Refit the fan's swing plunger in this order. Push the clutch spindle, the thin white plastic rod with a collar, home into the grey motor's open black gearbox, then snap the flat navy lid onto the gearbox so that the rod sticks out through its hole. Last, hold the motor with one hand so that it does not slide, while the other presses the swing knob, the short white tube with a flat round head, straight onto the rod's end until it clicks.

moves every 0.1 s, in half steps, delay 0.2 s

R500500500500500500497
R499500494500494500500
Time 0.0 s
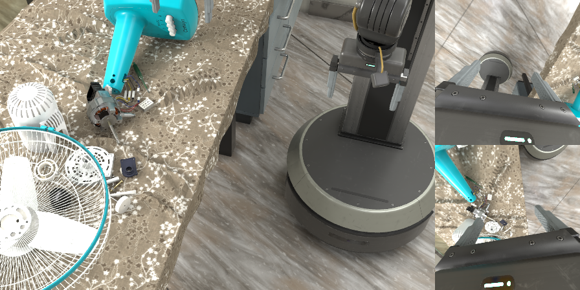C552 R478709506500600500596500471110e477622566 L567713446500600500404500529110e627622470

R497500486500486500490
R495500472500476500500
R493500463500468500494 L502500500
R490502457500462500500
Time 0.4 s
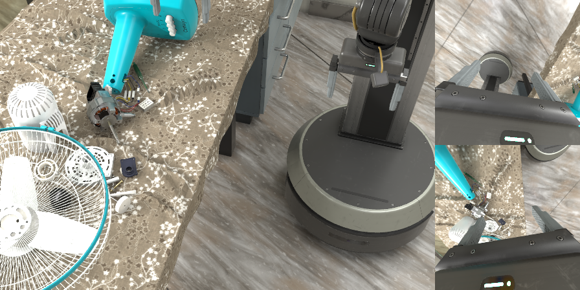C552 R477709503500600500598500480100e478621563 L567713446500600500404500529110e627623470

R489500455500460500494
R489500455498460500500
R489500455498458500493
R490502457500460500500
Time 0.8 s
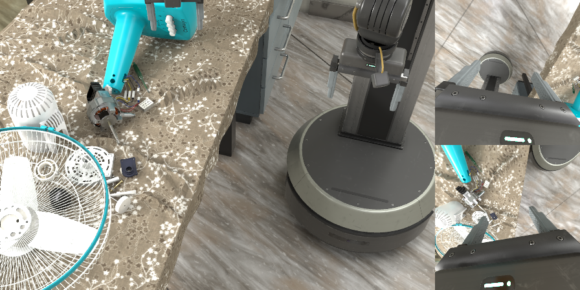C552 R475709494500600500600500508088e481619553 L568713445500600500404500529110e627622470

R490502457500460500494
R489500455498460500500
R490500457499460502494
R488500458500460502500e512504456
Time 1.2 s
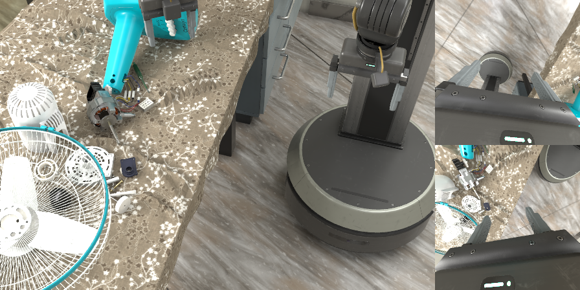C552 R473710485500600500593500536075e483618544 L568713445500600500404500529110e627622470

R488502458501460504494e506512457
R486502458501462506500e506516457
R482502459502462508494e507518459
R481500461502462510500e510516456
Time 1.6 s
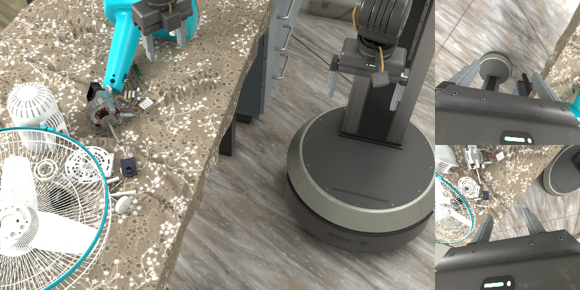C552 R470710476498600501579501561063e486619535 L568713446500600500404500529110e627622470

R481500461505462511494e510516456
R479500464505464513500e514514456
R477502462506464515494e515514457
R475502463504466518500e517512461
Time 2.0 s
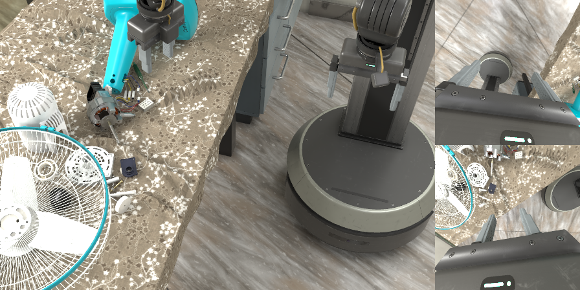C552 R466710468490599502559504580051e488623525 L568713446500600500404500529110e627622470

R475500463505466519494e520508462
R475500465505464519500e514514466
R475498463505464519495e505522470
R475500463505464519500e500530473
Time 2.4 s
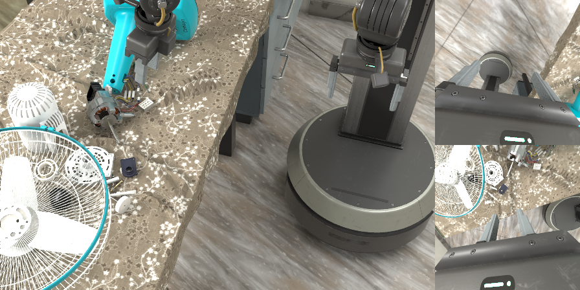C552 R460710461477597502537507593039e491625518 L568713445500600500404500529110e627622470

R473500463507464519494e498532476
R473500463507464519500e497532478
R474498461505466519494e497530480
R477500462505466519500e496528484
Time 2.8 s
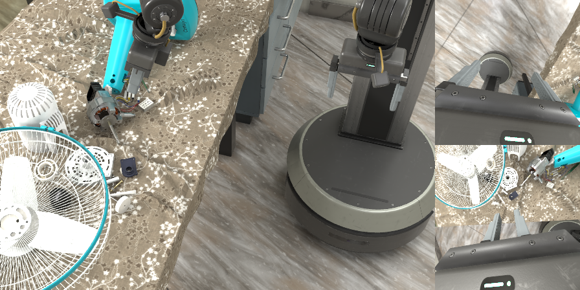C552 R455710454466594499514506599028e491630513 L568713446500600500404500529110e627623470

R476498460505464519497e497526486
R478498466504468518500e498520490
R481500474503474514500e498514492
R490498482502484510500e499508496
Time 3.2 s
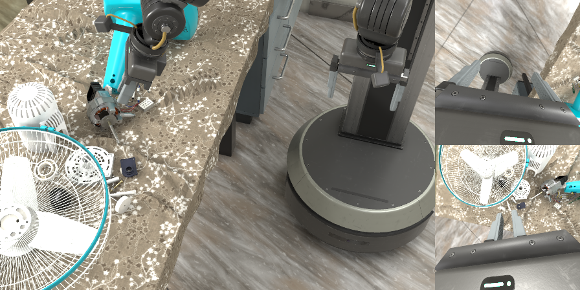C552 R450710446455589493488502599019e491636510 L568713446500600500404500529110e627622470

hold
R500500498
hold
hold
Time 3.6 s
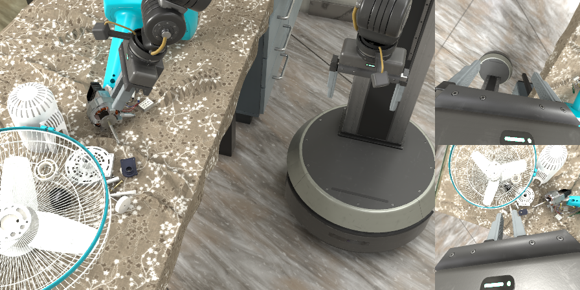C552 R448710443451586490479499598019e491638508 L568713446500600500404500529110e627622470

hold
R502504500e499504502 L500504500e500506500
R502512500e499514502 L500512500e500514500
R500524500e499524502 L500524500e500524500
R500532500e500532502 L500532500e500532502
R500542500e500540502 L500542500e500542500
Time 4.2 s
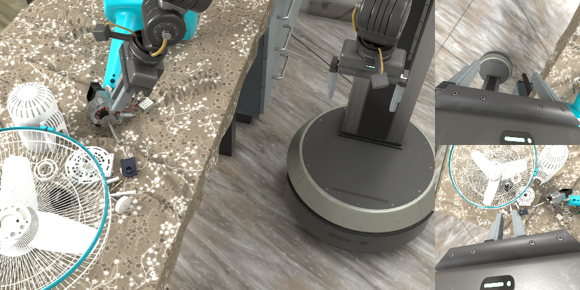C552 R448712443451586490479500598019e491639508 L568715446500600500404500529110e627624470

R500548500e498544500 L500548500e500546498
R500550500e498544500 L500550500e499546496
R500544500e498542500 L502546500e500542498
R500542502e499542502 L502542500e500542500
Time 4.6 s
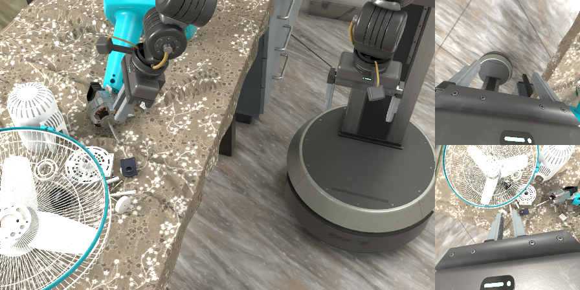C552 R448721443451587490479500598019e490649508 L567724446500600500404500529110e626634469

R500540502e499540502 L500540500e500542500
R502538500e500538502 L500538500e500540500
R502538500e500538500 L500538502e500538502
R500538500e500538502 L502538500e500538502
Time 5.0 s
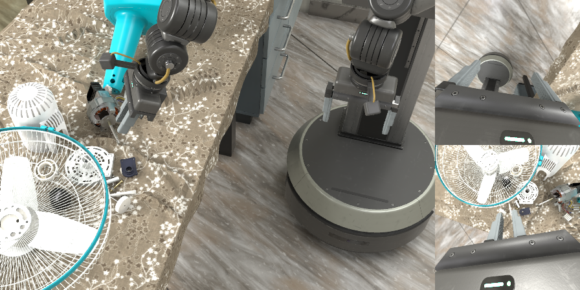C552 R448730443451586490479500598019e490658508 L567733445500600500404500529110e626643469

R500540500e500540502 L502542500e500542500
R500540500e500542502 L500542500e500542500
R500540500e499542502 L500540500e500542500
R500538500e499540502 L500538500e500540500
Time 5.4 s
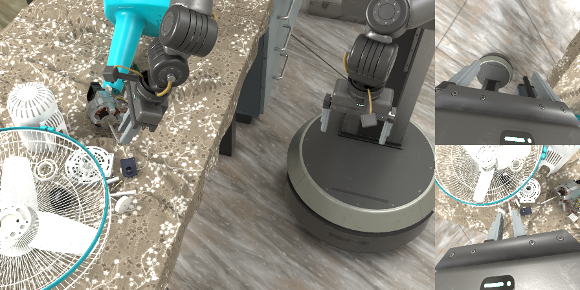C552 R448737443451586490479500598019e490664508 L568741445500600500404500529110e627649469

R500538500e500538502 L500538502e500540500
R502538500e500540502 L500538502e500540502
R502542500e500542502 L500542500e500542502
R500544500e499544502 L502544500e500544500
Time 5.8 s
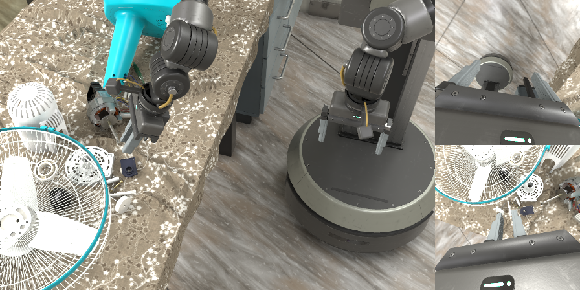C552 R448747443451586490479500598019e490675508 L568750446500600500404500529110e627659469

R500546500e498544500 L500546500e500544498
R500540500e499540502 L500540500e500540500
R500536500e500536502 L500536500e500538502
R500538500e500538502 L502538500e500540500
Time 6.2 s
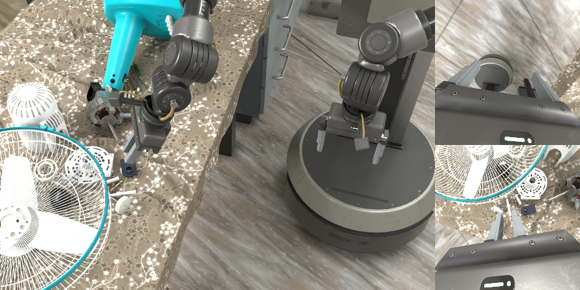C552 R448756443451587490479500598019e490684508 L567759446500600500404500529110e626668469

R502540500e500540502 L500540500e500540500
R502542500e499540502 L500542500e500542500
R500538500e499540502 L500538500e500540500
R500536500e500538502 L500536500e502538500
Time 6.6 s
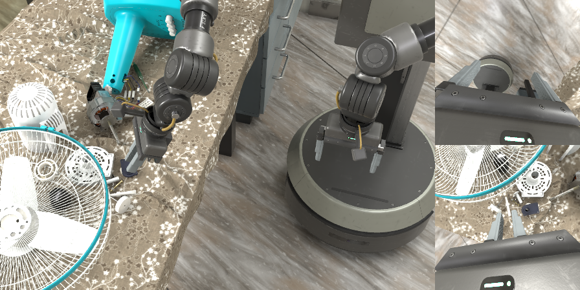C552 R448764443451586490479500598019e490692508 L568767445500600500404500529110e626676469

R500536502e500538502 L500538502e500538502
R500534500e500538502 L502536500e501538504
R500528500e502534501 L502528500e503534503
R502518500e502522501 L500516500e502522501
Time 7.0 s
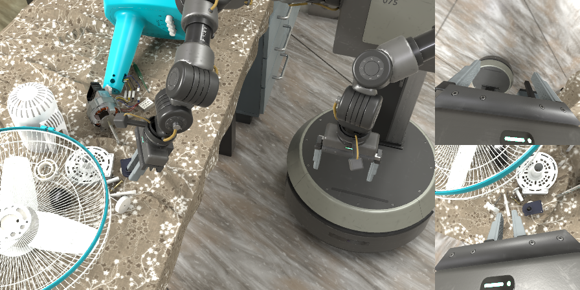C552 R448772443451586490479500598019e490700508 L568775446500600500404500529110e627685469

hold
hold
R500500500
hold
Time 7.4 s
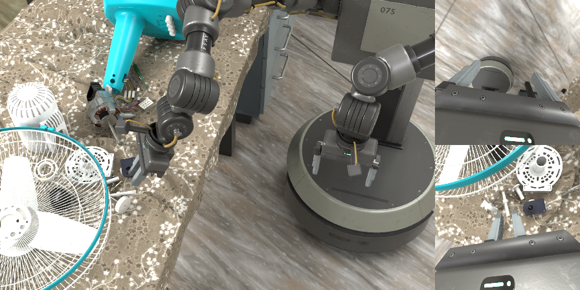C552 R448775443451586490479500598019e491703509 L568778445500600500404500529110e627687470

hold
hold
R498508499
R493520496
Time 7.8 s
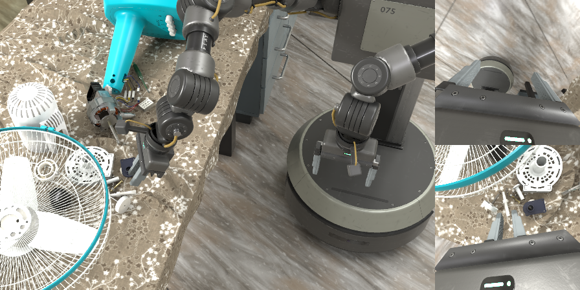C552 R448775443451587490479500598019e491703508 L568778446500600500404500529110e627687470

R486534493500498500500
R482542492
R482540494
R485534495498500499500
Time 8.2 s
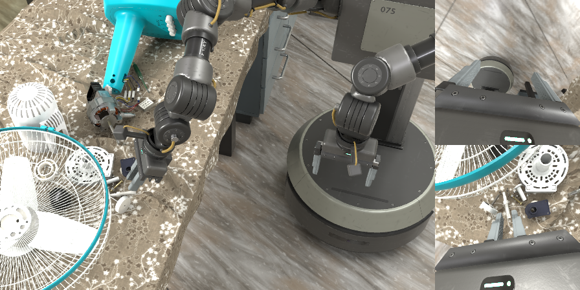C552 R446781442451587489478500598019e490707507 L568778446500600500404500529110e627687470

R489524496
R492516500
hold
hold
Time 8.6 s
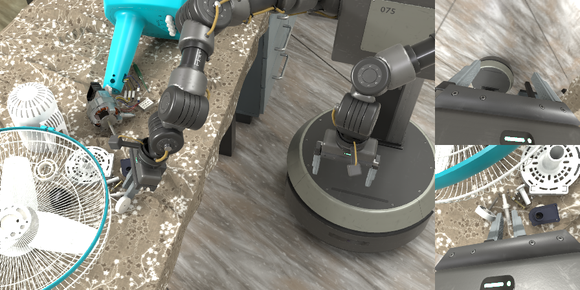C552 R443787441452587489478501598019e490710506 L568778446500600500404500529110e627687470

R500502500500498500491
R500502500500500500491
R498502500500500500491
R500502500500500500495
hold
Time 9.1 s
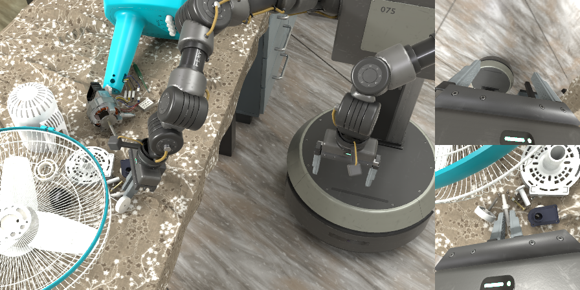C552 R443787441452587489478501598008e489710506 L568778446500600500404500529110e627687470

hold
hold
hold
R506496501
R515492501
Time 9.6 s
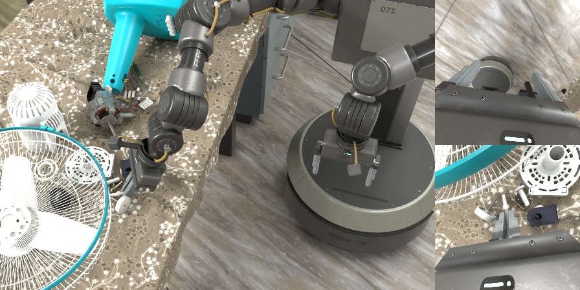C552 R443787441451587488478501598007e489710506 L568778446500600500404500529110e627687470

R529490508500496500500
R541492519500492500500
R549496525500488500500
R550500527500488500500
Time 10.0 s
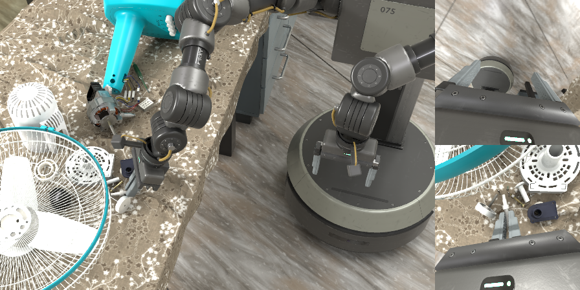C552 R446786442452587488477501597007e489709507 L568778445500600500404500529110e627687470

R545502524502490500500
R537504518502492500500
R523508511
R509510504500498498513
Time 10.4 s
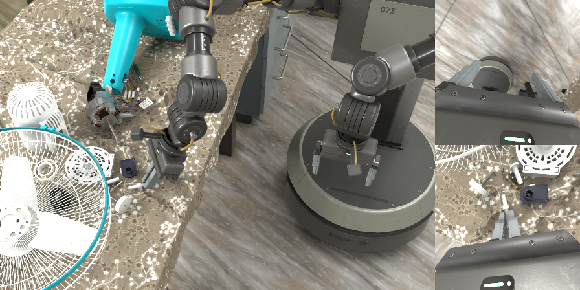C552 R457785447452587484469500595007e485704515 L568778446500600500404500529110e627687470

hold
hold
hold
hold
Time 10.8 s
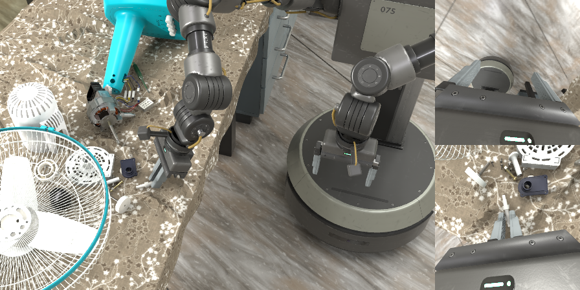C552 R459787448453587483467501594020e485704515 L568778446500600500404500529110e627687470

hold
hold
R500490500
R498480500501500498500
R489478496504500491500
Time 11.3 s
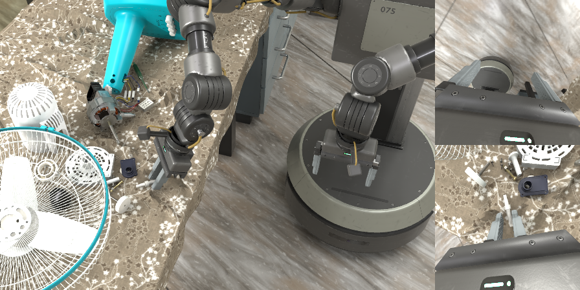C552 R459786448454587483467500594020e485704516 L568778446500600500404500529110e627687470

R477482491508500482500e513490493
R468492487510500473500e518500479
R464496488509500469500
R471500490509500475500
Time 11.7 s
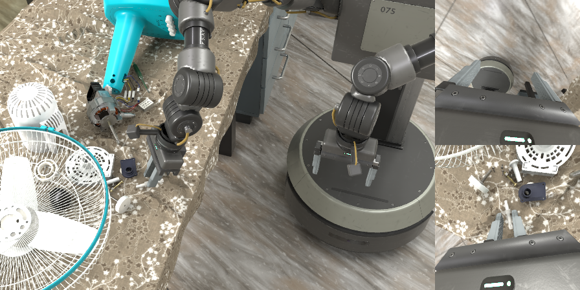C552 R454783447464593488467500594020e487703514 L568778446500600500404500529110e627687470

R480500494506500482500
R493500496
hold
R500498500
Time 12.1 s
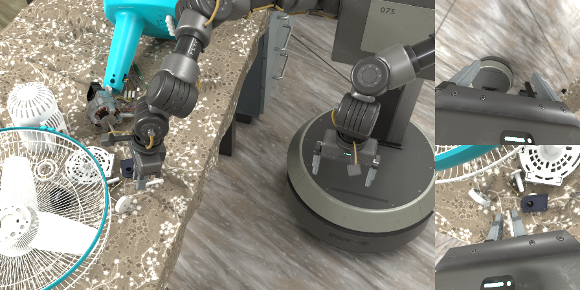C552 R450783445477597492467500595020e490706508 L568778445500600500404500529110e627687470

hold
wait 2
R500504500
R500510500
R500516502500502500500e492516502
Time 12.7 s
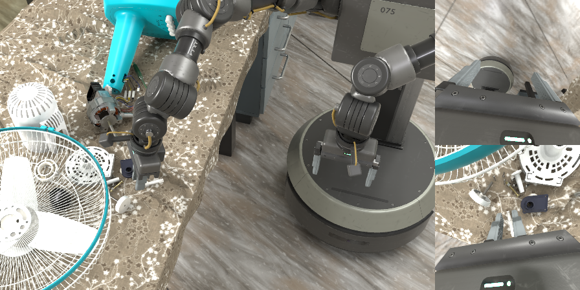C552 R450783445477597492467500595020e490706507 L568778446500600500404500529110e627687470

R500518502
R500518502 L500500500
R502512501
R502506501
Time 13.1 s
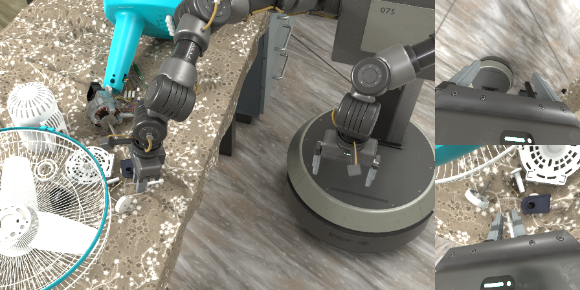C552 R450787445477597492468500595020e489709507 L567778446500600500404500529110e627688470

R500502500
hold
R500500500500502500490
R500500500500502500490
R500500500500500500490
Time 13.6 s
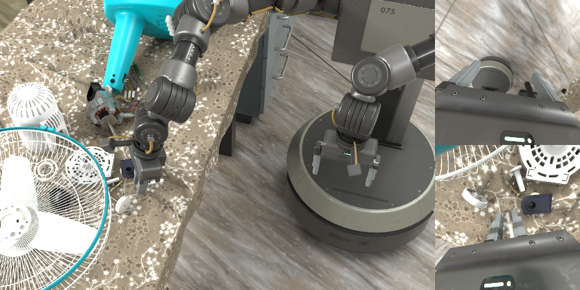C552 R450787445477597492468500595020e489709507 L568778446500600500404500529110e627688470

R500500500500500500494
R500500500500500500495
hold
hold
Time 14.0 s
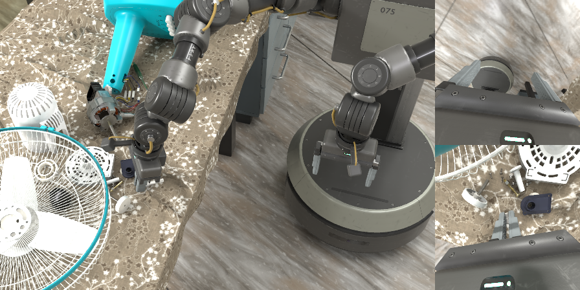C552 R450787445477597492469500595007e489709507 L568778446500600500404500529110e627688470

hold
R500496500 L500496500
R500486500e498484500 L500484500e500484500
R500468500e498468500 L500468500e500466500
R502452500e500454500 L502452501e500454500
R502442501e502450500 L502444501e501450504
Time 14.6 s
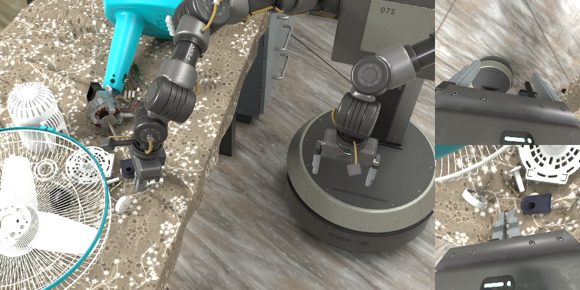C552 R450785445477597492469500595007e489706507 L567776445500600500404500529110e627684470

R500446500e502450500 L500446500e501452504
R500454500e500456500 L500456500e500456500
R500458500e500456500 L500458500e500458498
R500456500e500456500 L500456500e500456500
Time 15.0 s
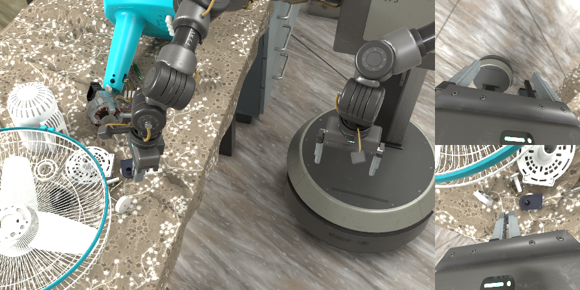C552 R450775445477597492469500595007e489696507 L568765446500600500404500529110e627674470

R500458500e500458500 L500458500e500458500
R500468502e496464501 L502470500e499464496
L500486500e499480496
hold
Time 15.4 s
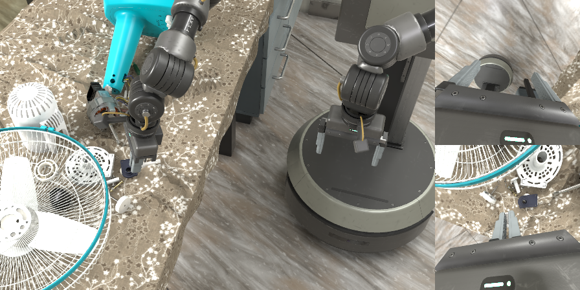C552 R450767445477597492469500595007e489690507 L568757446500600500404500529110e627668470

hold
hold
R502496500
hold
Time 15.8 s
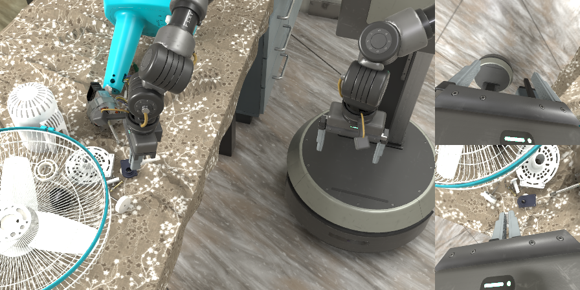C552 R450765446477597492469500595007e489687508 L567756446500600500404500529110e627665470

R497498505
R491496513499498502500
R480490529497498507500
R471482550496496509500
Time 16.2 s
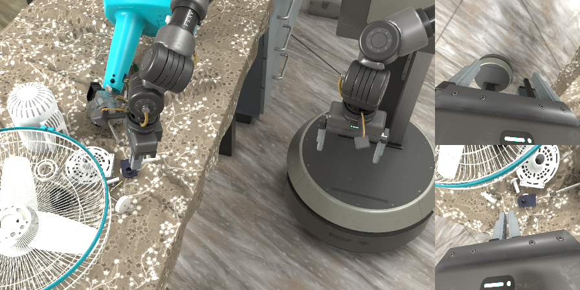C552 R450765446477597492469500595007e488687509 L568756445500600500404500529110e627665470

R459476569495496514500
R450472582494494516500
R443474588492494518500e456474609
R441476588492494518500
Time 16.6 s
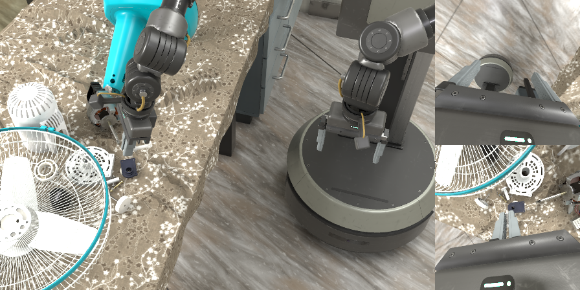C552 R443761457469595488466501594007e479682526 L567756446500600500404500529110e627665470

R441478582494494518500
R438484578494494516500
R437490572494494516500
R434492569494494516500
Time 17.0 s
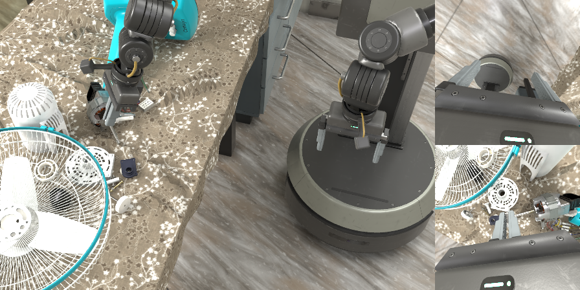C552 R430756475458589482461501592007e471680547 L568756446500600500404500529110e627665470

R437492564494494518500
R441492561495496515500
R452494550497496513500
R467496535498498509500
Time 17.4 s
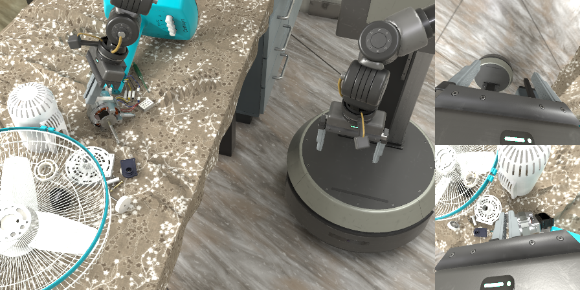C552 R419755487451584476458501591007e468685561 L567756446500600500404500529110e627665470

R484498518497498505500
R493498506499500502500
hold
hold
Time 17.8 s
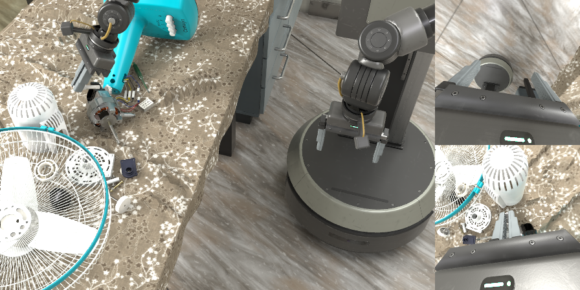C552 R411754495446580473455500589007e466691572 L567756446500600500404500529110e627665470

R502500500
hold
hold
R495504505
R487510513e495522512
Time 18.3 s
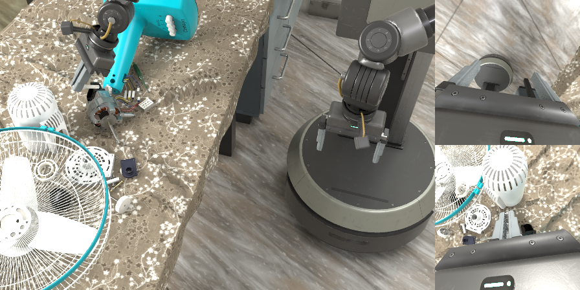C552 R411754495446579473456500590007e466690571 L567756446500600500404500529110e627665470

R475522522e494530516
R467532526500502500500
R464540523
R465546517
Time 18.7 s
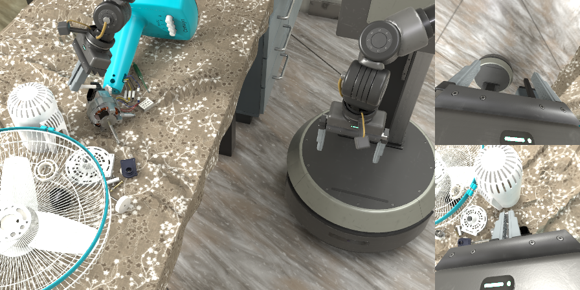C552 R407759499446580473456500590007e465695574 L567756446500600500404500529110e627665470

R467550510500500502500
R475548506
R491534504
R506518507
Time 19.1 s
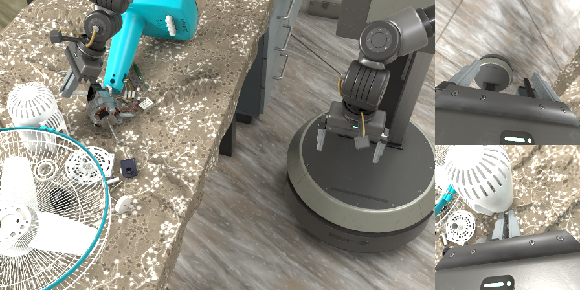C552 R400769501445579474457500590007e465699573 L567756446500600500404500529110e627665470

R509506504
hold
R502500500
hold
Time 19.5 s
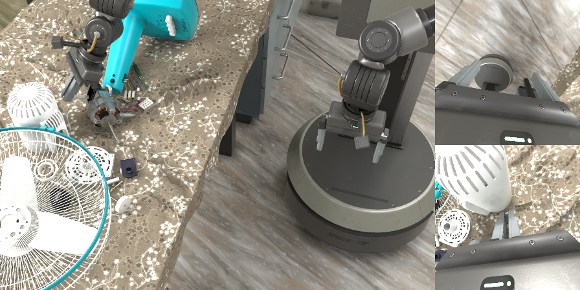C552 R401771502445579474457500590007e464700574 L568756446500600500404500529110e627665470

hold
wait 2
R507502503
R512508507
R517512510
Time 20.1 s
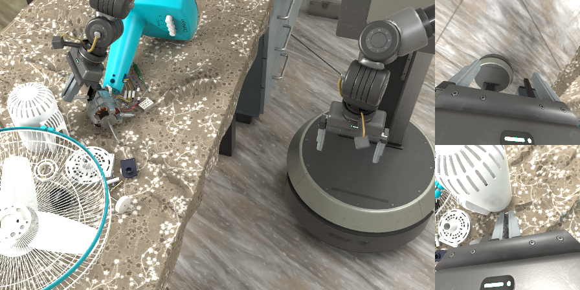C552 R401771502445579474457500590007e464701575 L567756446500600500404500529110e627665470

R519510510
R516508508
R511504504
R505504503
